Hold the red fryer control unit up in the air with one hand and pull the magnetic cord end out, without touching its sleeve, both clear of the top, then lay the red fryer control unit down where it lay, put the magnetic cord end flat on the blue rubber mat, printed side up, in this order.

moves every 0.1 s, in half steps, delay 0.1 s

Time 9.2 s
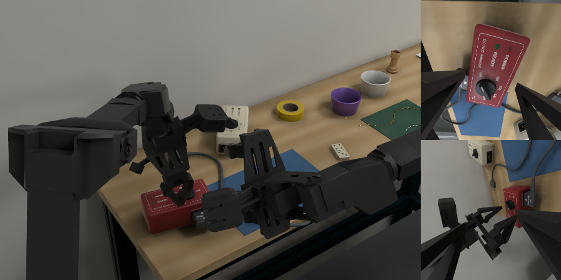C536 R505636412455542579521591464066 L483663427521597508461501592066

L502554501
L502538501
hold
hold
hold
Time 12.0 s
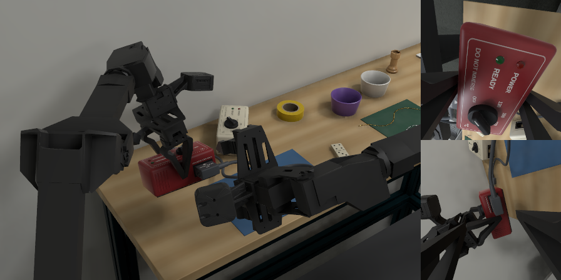C536 R502636414453542578520591464066 L484649428538590481454536581062

hold
hold
hold
R487480515504500508492
R479482527507500507485
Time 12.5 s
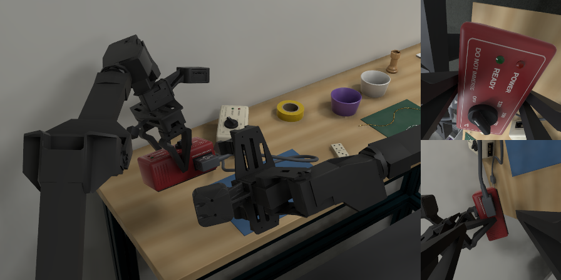C536 R501636414452541577520591464066 L484648428541588477453542578062

R471492543510502507500
R467498552511502505492
R467502552509502504500
R470500547507502505493
R477494533
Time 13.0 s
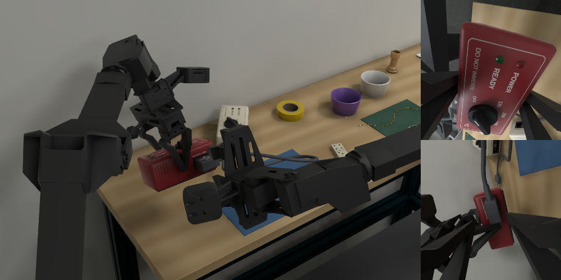C536 R497639421452536580520593469043 L484647428541588477453542578062

R485486521501500506464
hold
hold
hold
hold
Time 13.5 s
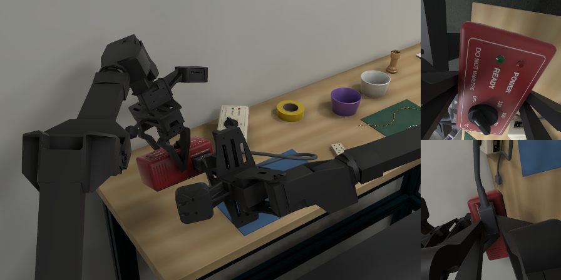C536 R495641424453536581520593470016 L484647429541588478453542578062

hold
R502444497499500509500 L502476508
R510422485496500512500 L496474512507500497500
R516416477 L494476515
R520414468 L490480518
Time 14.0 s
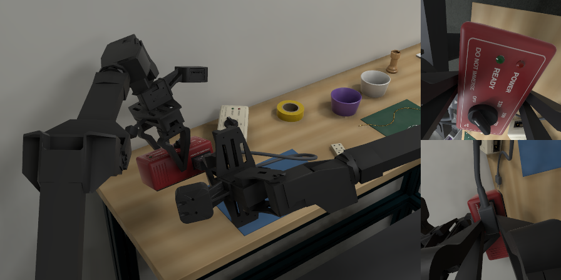C536 R495641424453536581520593470016 L484647429541588478453542578062

R521416459 L484484520
R521416451494498513500 L478490521506498502500
R520420463 L485488521
R518422474 L492486519
hold
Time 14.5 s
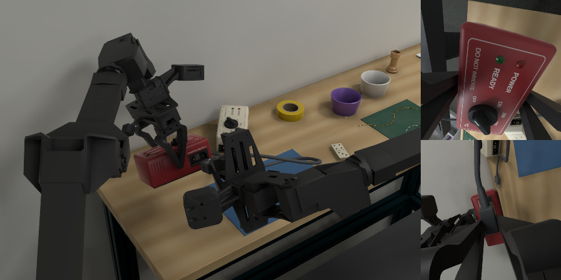C536 R498639419453536580520593470016 L482648431541588478453541578062

R508428488
R506430495
hold
hold
hold
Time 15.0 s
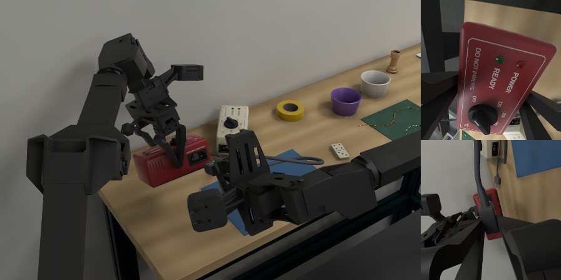C536 R499638417453537580520593470016 L482649432541588478453541578062

hold
R508442503493496510500 L503478502515502503500
R515452510487494508500 L507480497526506508500
R522468520482488502500 L508488491536510515500
R531482533477486499500 L508478488546512517500
R537494542476484496500 L506482487550512520500
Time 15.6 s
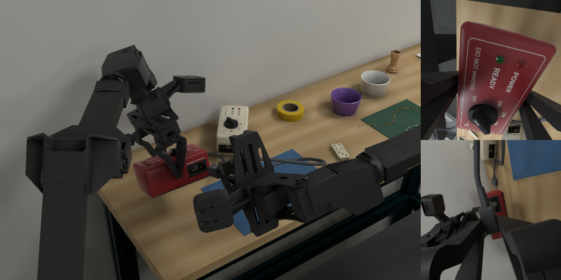C536 R501640417452540578523592467016 L482654431538591481453536581062

R539500546475484495500 L503492485550510520500
R536504547476484496500 L502500487550510520500
R533504544478486497500 L504506488546510517500
R528504541480486498500 L504520491535508512500
R523502537482488498500 L506532492
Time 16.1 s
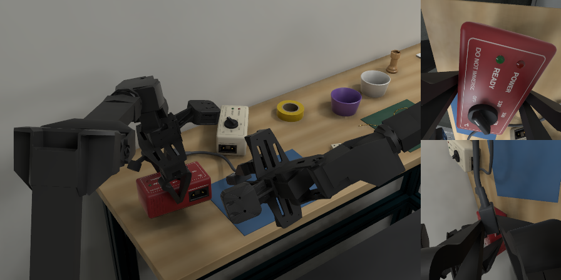C536 R509651425449555566536583458016 L482663427525597501457510590062

R516494533486490500500 L504524498515502503500
R508484527487492501500 L503510502
R502472518491494506500
L504490505506500499510
hold
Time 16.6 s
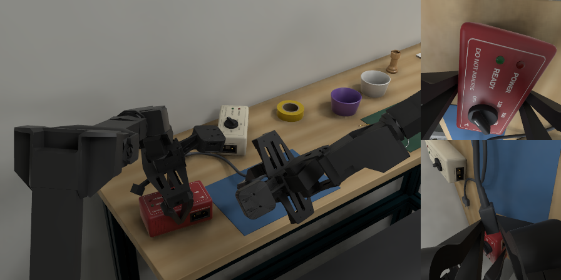C536 R513660431450564558545577454016 L482672425521597508458501591062

hold
hold
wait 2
R488468504499500509500 L502450508510502500500
R487488505 L501416513513502499500
R484502509498500506500 L498382513
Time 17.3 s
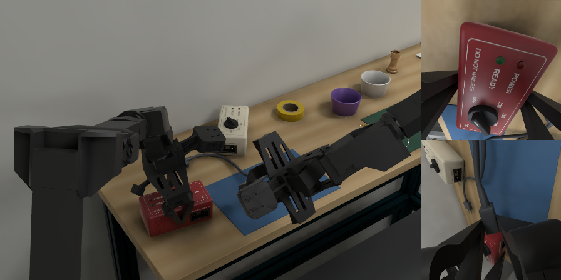C536 R514660431450565557545576454016 L482672425521597509458501591066

R484518509499500504500 L498354513514500500500
R486526510 L493340510
R485524507502500504500 L483338500
R487516505 L466344486510500500500
R488512504 L449356475
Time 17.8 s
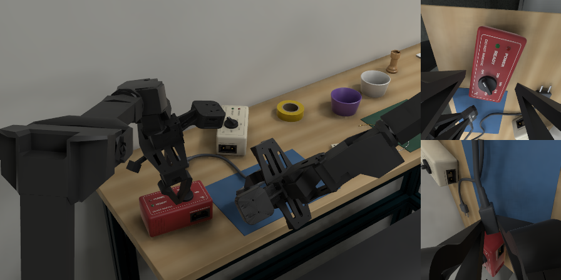C536 R513666433449564558544577453016 L482656424521597509459501591066

R489508502 L448374474
R488504499 L457394478
R490500500 L472420484
L485442490
hold
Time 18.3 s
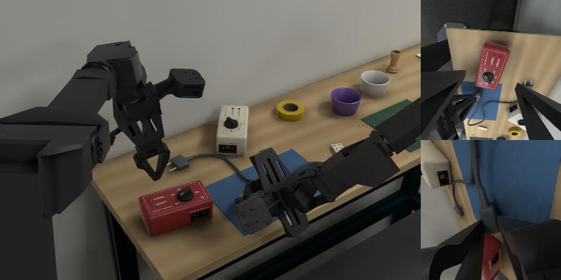C536 R512670433449564558544577454016 L474641420521597510459500591066

hold
R490484500499500504537
hold
hold
R491486499
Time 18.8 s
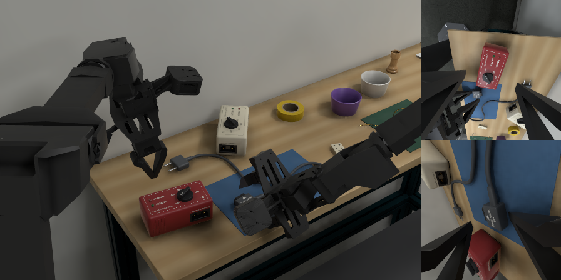C536 R512670433449564558544577454052 L473640420521597510459500591066

R492482497
R495460489497500508500
R498438482496500512500
R508424471
R516408463
R519384462496500512500
R519364465495500511513
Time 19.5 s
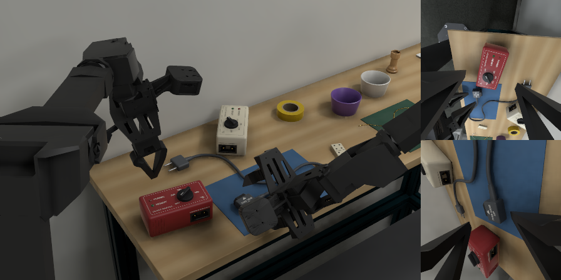C536 R515667430449564558544577454053 L473640420521597509459500591066

R515340471
R512326479
R509338487496502512500
R505358489
R501390491
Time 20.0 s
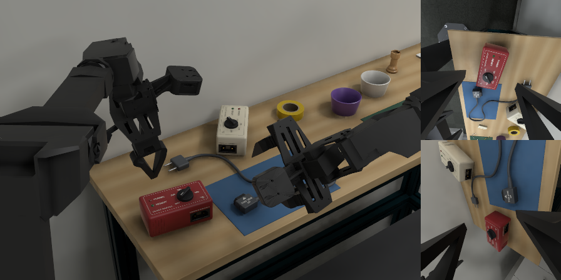C536 R518647426449564558544577454066 L473640420521597509459500591066

R498418492496500512500
hold
hold
hold
hold
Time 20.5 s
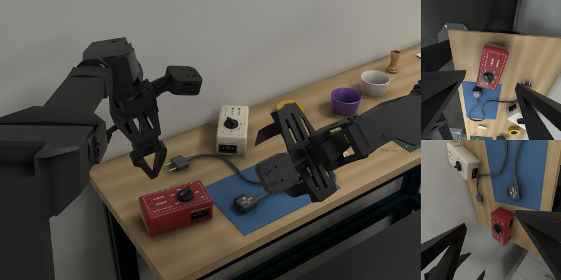C536 R519643425449564558543577453066 L473640419521597509459500591066

hold
hold
hold
hold
hold
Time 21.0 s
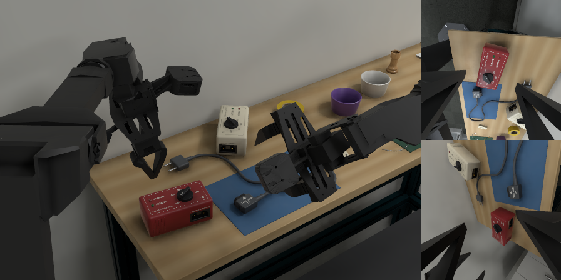C536 R519643425449564558543577453066 L473640419521597509459500591066

hold
hold
hold
hold
hold
R495444497
done
